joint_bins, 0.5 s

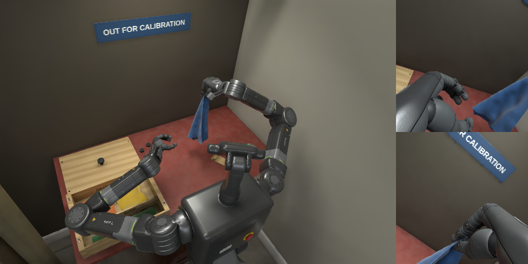R joints 112 50 -66 110 65 -87 53, 497 -197 1316, 42 3 -91, 91 7 42, 0, tips 14 39 126, 24 47 125, 6 51 126, -10 43 56, -22 42 51. L joints 67 46 -63 134 32 -54 128, 433 0 1141, 17 -91 -37, -98 -18 0, 30, tips 15 -24 124, 24 -69 125, 6 -70 125, -10 -40 66, -22 -39 60. Torso joints 321. Base. Camera -318 369 2026, 59 -41 -69, -49 -87 9

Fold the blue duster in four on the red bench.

132 120 124 120 119 117 137 0 128 128 128 128 128 128 128 128 128 128 128 128 128 128 128 128 106 124 130 102 94 148 80 128 128 128 128 128 128 128 128 128 128 128 128 128 128 128 127 128 128 128
